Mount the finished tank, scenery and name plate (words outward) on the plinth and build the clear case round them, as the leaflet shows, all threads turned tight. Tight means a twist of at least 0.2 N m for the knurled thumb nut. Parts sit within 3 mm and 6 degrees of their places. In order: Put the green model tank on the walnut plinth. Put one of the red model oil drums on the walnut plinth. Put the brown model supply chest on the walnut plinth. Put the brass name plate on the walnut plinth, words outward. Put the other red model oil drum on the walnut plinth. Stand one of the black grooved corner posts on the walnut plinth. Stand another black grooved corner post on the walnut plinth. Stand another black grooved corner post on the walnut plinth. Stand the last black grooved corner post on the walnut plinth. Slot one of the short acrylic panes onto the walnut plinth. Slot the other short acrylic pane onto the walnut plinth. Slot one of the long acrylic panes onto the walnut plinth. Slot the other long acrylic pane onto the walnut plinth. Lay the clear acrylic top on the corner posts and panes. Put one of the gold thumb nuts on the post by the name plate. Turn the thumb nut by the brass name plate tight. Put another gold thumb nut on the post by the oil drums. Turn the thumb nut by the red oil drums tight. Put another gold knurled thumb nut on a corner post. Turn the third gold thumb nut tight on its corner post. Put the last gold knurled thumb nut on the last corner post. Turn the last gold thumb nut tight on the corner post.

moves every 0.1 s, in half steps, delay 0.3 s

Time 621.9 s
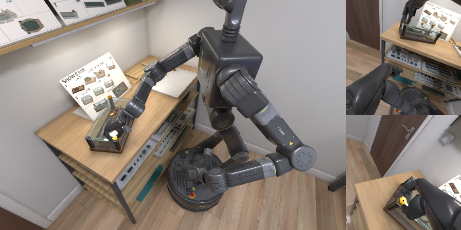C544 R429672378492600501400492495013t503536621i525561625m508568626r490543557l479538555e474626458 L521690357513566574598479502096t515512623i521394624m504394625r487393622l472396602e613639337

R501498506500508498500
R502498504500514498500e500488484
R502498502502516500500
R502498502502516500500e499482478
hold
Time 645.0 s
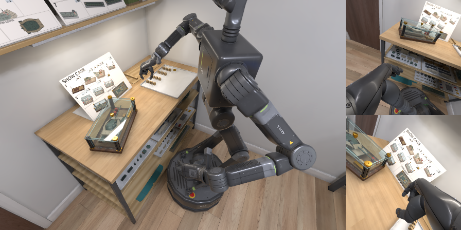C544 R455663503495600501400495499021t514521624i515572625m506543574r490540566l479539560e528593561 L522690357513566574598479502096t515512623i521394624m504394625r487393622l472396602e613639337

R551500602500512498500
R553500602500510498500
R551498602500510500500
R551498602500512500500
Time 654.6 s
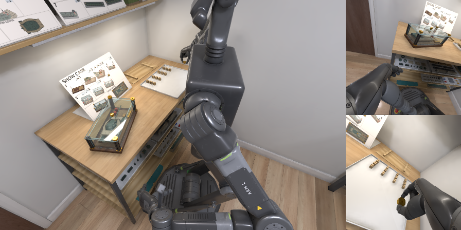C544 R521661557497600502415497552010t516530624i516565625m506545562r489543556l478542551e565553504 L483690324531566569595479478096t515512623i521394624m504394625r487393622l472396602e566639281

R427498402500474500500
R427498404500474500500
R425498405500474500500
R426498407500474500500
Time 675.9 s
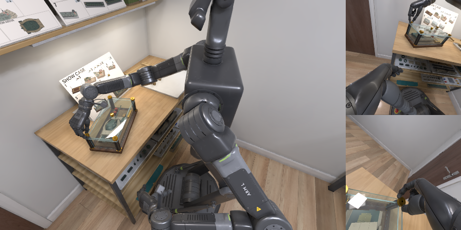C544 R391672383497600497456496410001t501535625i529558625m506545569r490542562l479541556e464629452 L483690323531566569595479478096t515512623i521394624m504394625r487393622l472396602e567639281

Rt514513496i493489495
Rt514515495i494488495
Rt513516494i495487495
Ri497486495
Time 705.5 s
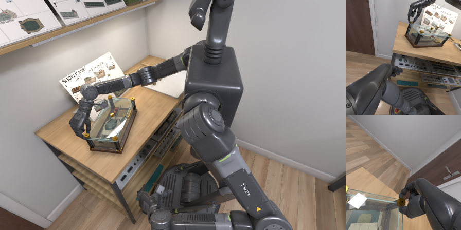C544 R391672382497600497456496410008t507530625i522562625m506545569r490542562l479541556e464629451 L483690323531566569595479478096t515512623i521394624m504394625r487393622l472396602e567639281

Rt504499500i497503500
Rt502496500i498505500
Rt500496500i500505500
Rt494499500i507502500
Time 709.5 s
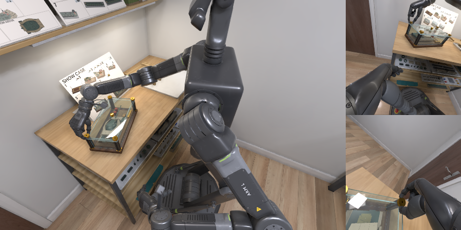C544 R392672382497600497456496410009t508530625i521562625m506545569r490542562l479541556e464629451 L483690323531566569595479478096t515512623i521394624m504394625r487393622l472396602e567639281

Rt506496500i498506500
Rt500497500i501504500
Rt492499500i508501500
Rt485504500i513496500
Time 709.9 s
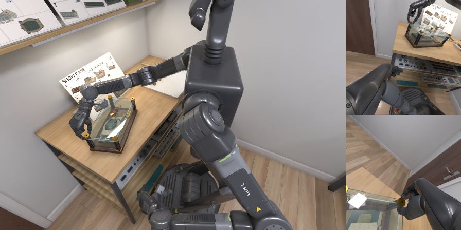C544 R391672382497600497456496410013t515527625i516566626m506545569r490542562l479541556e464629452 L483690323531566569595479478096t515512623i521394624m504394625r487393622l472396602e567639281

Rt484508500i514493500
Rt491509499i509492499
Rt501511499i500490498
Rt510514498i494486496
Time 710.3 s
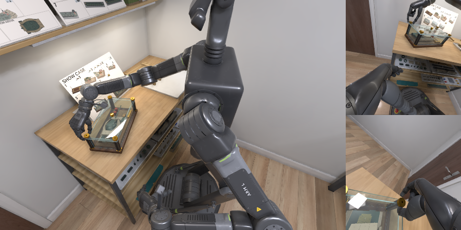C544 R392672382497600497456496410015t509526625i523568626m506545569r490542562l479541556e464629451 L483690323531566569595479478096t515512623i521394624m504394625r487393622l472396602e567639281

Rt512515498i492485496
Rt513510499i494490497
Rt514509498
Ri494491496
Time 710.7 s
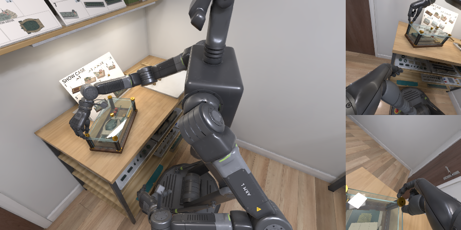C544 R391672383497600497456496410001t501535625i529558624m506545569r490542562l479541556e464629452 L483690323531566569595479478096t515512623i521394624m504394625r487393622l472396602e567639281

Rt514512496i493491495
Rt514513496i493490495
Rt515515495i494489495
Ri495488495
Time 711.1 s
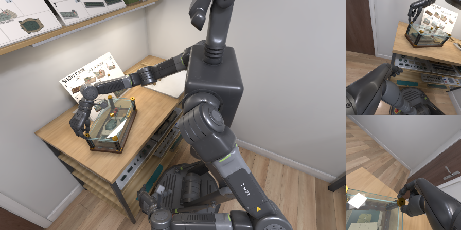C544 R391672382497600497456496410004t503532625i527558625m506545569r490542562l479541556e464629452 L483690323531566569595479478096t515512623i521394624m504394625r487393622l472396602e567639281

Rt515517495
Ri497488496
Rt503512496i499492497
Rt498499499i499502500
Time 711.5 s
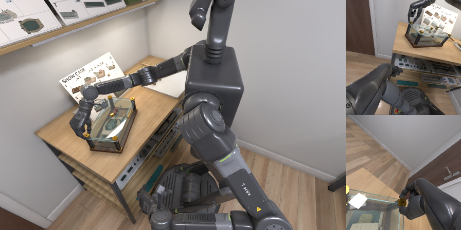C544 R393672382497600497457496410008t511529625i519561625m506545569r490542562l479541556e464629451 L483690323531566569595479478096t515512623i521394624m504394625r487393622l472396602e567639281

Rt496490501i498510501
Rt496490501
Rt496493501
Ri500502500
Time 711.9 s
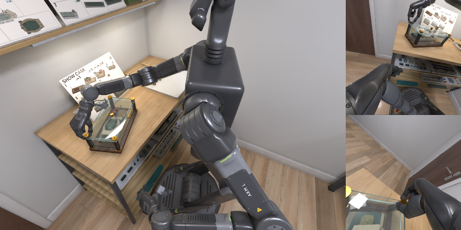C544 R393672381497600497456496410003t521535623i517560624m506545569r490542562l479541556e464629451 L483690323531566569595479478096t515512623i521394624m504394625r487393622l472396602e567639281

Rt498499500i501501500
Rt500501500i499500500
Rt499500500i499500500m500500502r500500501
Ri500499500r500500502l500500502
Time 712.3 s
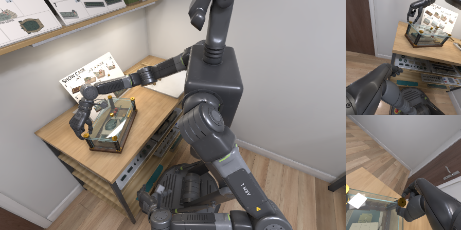C544 R391672383497600497456496410017t517525624i515569625m506545569r490542562l479541556e464629452 L482690323531566569595479478096t515512623i521394624m504394625r487393622l472396602e567639281

Rt499499500i501500500m500500502
R499498504m500500502r500500502
R497490506502500500500l500499501
R495484507m500500502r500499501
Rr500499501
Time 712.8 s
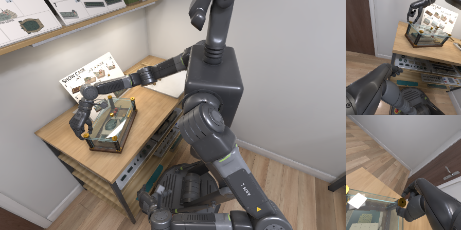C544 R391672382497600497456496410017t516525624i515569625m506544571r490542564l478541558e464629452 L483690323531566569595479478096t515512623i521394624m504394625r487393622l472396602e567639281

hold
Rm500499501r500499501l501499501
hold
hold
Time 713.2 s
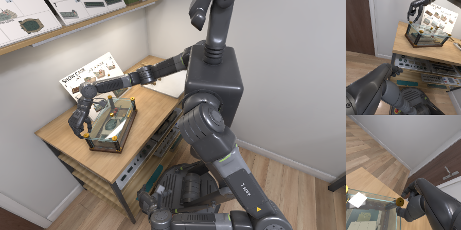C544 R391670383497600498456497410017t515525624i515570625m507544574r490540566l479539559e463628452 L483690323531566569595479478096t515512623i521394624m504394625r487393622l472396602e567639281

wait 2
Rt499493502i500508502m499501505
Rt500482502i500521502m498509529
Rt500471500i506530500m497535547
Rt501474498i506521498m499557542
Rt500481497i506515497m502554521
Rt500490498i504508498m503527504
Rm502512500
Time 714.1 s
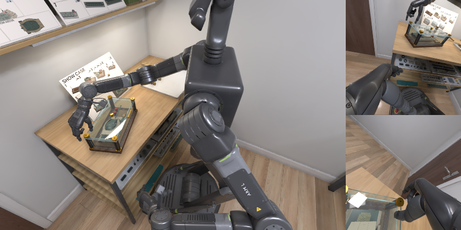C544 R391670383497600498456497410048t515508626i516590628m505552604r490540566l479539560e463628452 L483690323531566569595479478096t515512623i521394624m504394625r487393622l472396602e567639281

hold
Rt500504501i500496501m500495500
Rt500510501i500490501m500489499
Rt500515501i500488501m500489500
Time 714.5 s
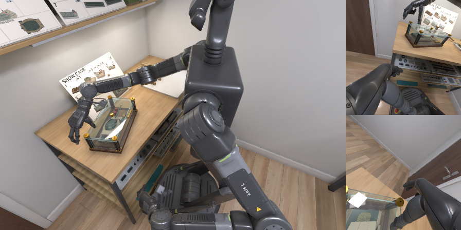C544 R391670383497600498456497410096t515489623i523606624m506603626r490540566l479539560e463628452 L483690323531566569595479478096t515512623i521394624m504394625r487393622l472396602e567639281

Rt500512500i500488500m500489500
Rt500511500i500489500m500488500
Rt500512500i500489500m500488500
Rt500513500i500489500m500488500
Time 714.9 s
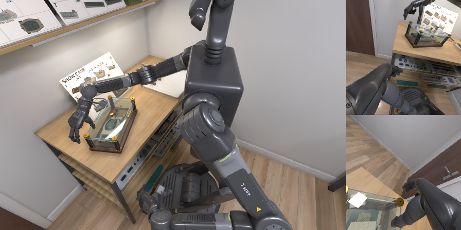C544 R391670383497600498456497410082t515498625i524596626m506595625r490540566l479539560e463628452 L483690323531566569595479478096t515512623i521394624m504394625r487393622l472396602e567639281

Rt500511500i500489500m500488500
Rt500510500i500489500m500493500
Rt500502500i500495500m500495500
Rt500502500i500496500m500497500
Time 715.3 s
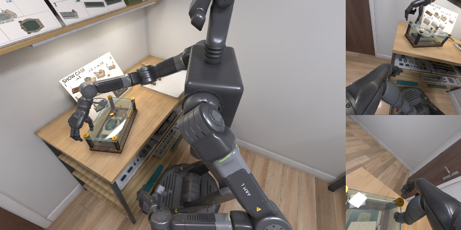C544 R391670383497600498456497410050t515515625i523580626m506579625r490540566l479539560e463628452 L483690323531566569595479478096t515512623i521394624m504394625r487393622l472396602e567639281

hold
Rt500507499i500495499m500496499r500500499l500500498
Rt500502500i500499500m500499500r500500501l500500499
Rl500500501
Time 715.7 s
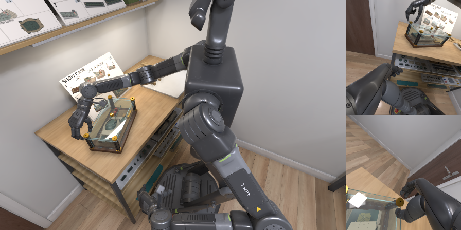C544 R391670383497600498456497410037t515520625i523573626m506572625r490540566l479539560e463628452 L483690323531566569595479478096t515512623i521394624m504394625r487393622l472396602e567639281

Rr500500501l500500501
hold
hold
R501500504
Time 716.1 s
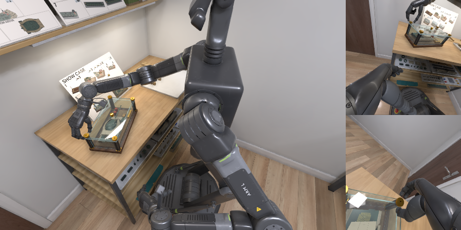C544 R391670383497600498456497410032t515523625i523570626m506570625r490540567l478539560e463628452 L483690323531566569595479478096t515512623i521394624m504394625r487393622l472396602e567639281

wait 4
R500500502
hold
hold
hold
R500500502
R500502502
R500504502
R500506500
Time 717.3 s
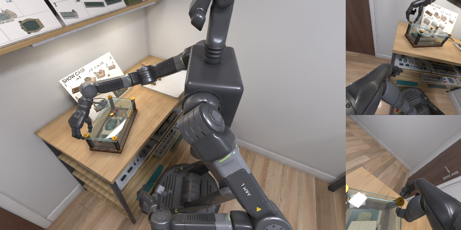C544 R391671383497600498456497410033t515523625i523570626m506570625r490540567l478539560e464628452 L483690323531566569595479478096t515512623i521394624m504394625r487393622l472396602e567639281

R500506500
R500504502
hold
hold
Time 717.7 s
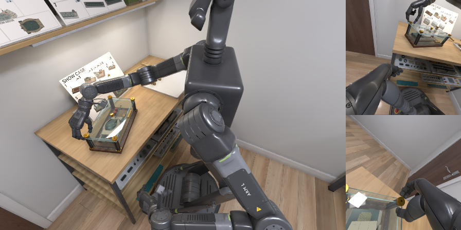C544 R391672383497600498456497410033t515523625i523570626m506570625r490540567l478539560e464628452 L483690323531566569595479478096t515512623i521394624m504394625r487393622l472396602e567639281

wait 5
Rt500505500i500495500m500495500
Rt500508498i500496499m500497499r500500499
Rt500502500i500498500m500499500
Rt500504499i500497499m500498499
Rt501512497i499493498m500493498r500501498l501500498
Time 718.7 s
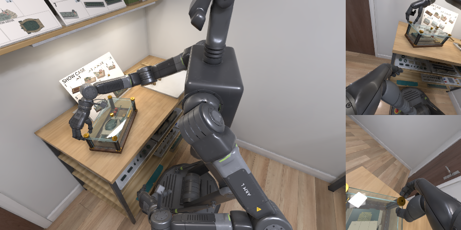C544 R391672383497600498456497410031t515523625i523570626m506570625r490540567l478539560e464628451 L483690323531566569595479478096t515512623i521394624m504394625r487393622l472396602e567639281

Rt502520494i499489497m500490497r500500497l501500497
Rt501516495i499491498r500500497
Rt501513496i499492498m499493498r500500497l501500497
Rt500510498i499494499m499495499r500500497
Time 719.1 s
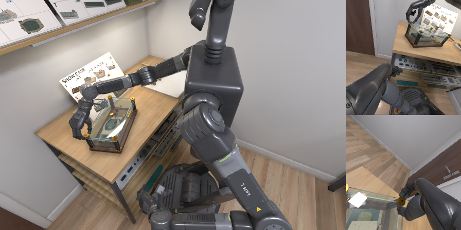C544 R391672383497600498456497410021t515530623i524566625m506566625r490540565l479539559e464628451 L483690323531566569595479478096t515512623i521394624m504394625r487393622l472396602e567639281

Rt500507498i499496499m500496499l501501498
R499498504t500504499i499497499m500498499r500500497l500500498
Rl500500498
Rt501514496i499492498m500493497r500501498l500501499
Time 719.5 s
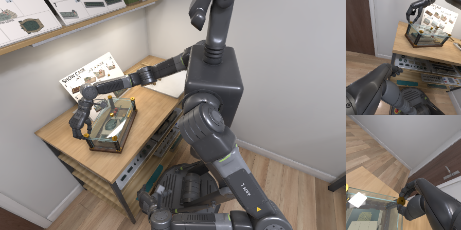C544 R391672383497600498456497410019t516531623i524565625m506565625r490540561l479539556e464628451 L483690323531566569595479478096t515512623i521394624m504394625r487393622l472396602e567639281

Rt502526490i498486496m500487495l500501499
Rt503530487i498483495m500485494r500501499l500501499
Rt503531487i498482494m499484494r500501498
R500498502l500501499
Rm499484493l500501499
Rr499501499l500501499
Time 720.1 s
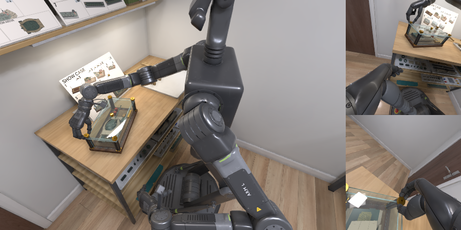C544 R391672383497600498456497410017t516532623i524564625m506564625r490541557l479541552e464628451 L483690323531566569595479478096t515512623i521394624m504394625r487393622l472396602e567639281

hold
hold
Rr500501499l501498502
hold
Rl502498502
Rl502498502
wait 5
R500498502500506500500
R500498502500512500500
R502498502500516500500
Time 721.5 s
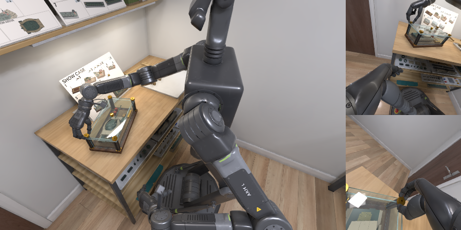C544 R391672383497600498456497410017t516532624i525564625m506564625r490543556l480538554e464628452 L483690323531566569595479478096t515512623i521394624m504394625r487393622l472396602e567639281

R502498502500516500500
R502498502498518500500
R502498504498518500500
R502498504498518500500
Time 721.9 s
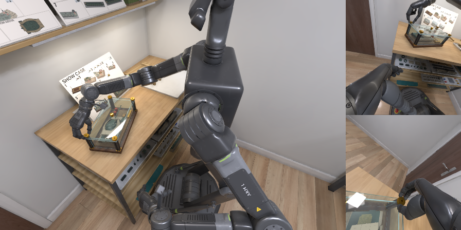C544 R391672383497600498449497414017t514532624i525564625m506564625r490543556l480538554e464629452 L483690323531566569595479478096t515512623i521394624m504394625r487393622l472396602e567639281

R502498504500516500500
R502498504500518500500
R502498504500516500500
R502498504500512500500
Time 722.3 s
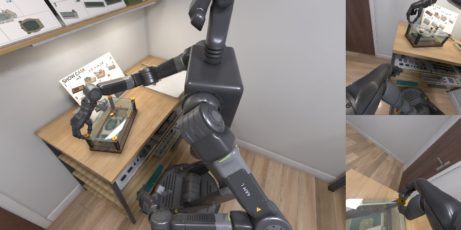C544 R391672383496600498439496421017t512532623i525563625m506565625r490543556l480538554e466631454 L483690323531566569595479478096t515512623i521394624m504394625r487393622l472396602e567639281

hold
hold
R502498504500500500500
hold
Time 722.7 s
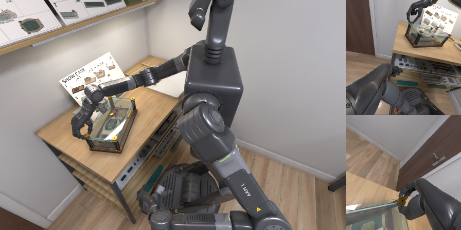C544 R391672383496600498432496427016t511532623i525563625m506565625r490543556l480538554e466632455 L483690323531566569595479478096t515512623i521394624m504394625r487393622l472396602e567639281

R502498504500504500500
R502498504500510500500
R502498504500516500500
R502498504500520500500
R502498504500520500500
R502500504500520500500
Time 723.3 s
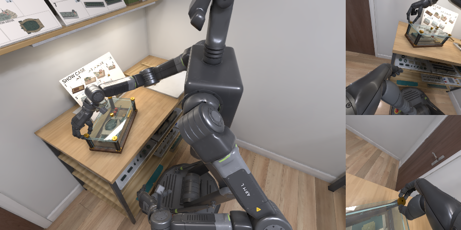C544 R391672383495600498430495429016t511533623i525563625m506565625r490543556l480538554e467632455 L482690323531566569595479478096t515512623i521394624m504394625r487393622l472396602e567639281

R503498506500516500500
hold
hold
R502498504
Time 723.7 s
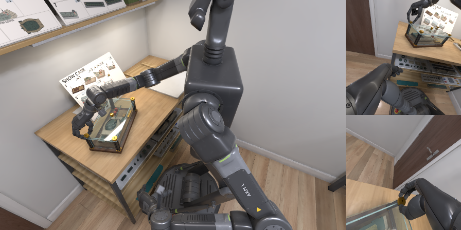C544 R392672383495600498421495439016t511533623i525563625m506566625r490543556l480538554e468634454 L483690323531566569595479478096t515512623i521394624m504394625r487393622l472396602e567639281

hold
R502498504500502500500
R502498504500506500500
R504498503500512500500
R505498505500514500500
R505498505500514500500e500500500
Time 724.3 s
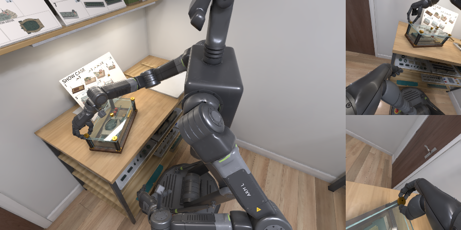C544 R392672383495600498419495442016t510533623i525563625m506566625r490543556l480538554e468634454 L482690323531566569595479478096t515512623i521394624m504394625r487393622l472396602e567639281

R502498504500514500500
R502498504500514500500
R503498506500510500500
hold
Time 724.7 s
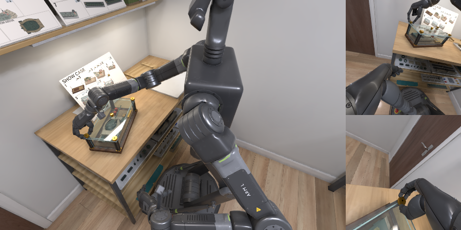C544 R392672383494600498414494449016t509534623i525563625m506566625r490543556l480538554e468635454 L482690323531566569595479478096t515512623i521394624m504394625r487393622l472396602e567639281

hold
R502498504500506500500
R502498504500512500500
R502498504500516500500
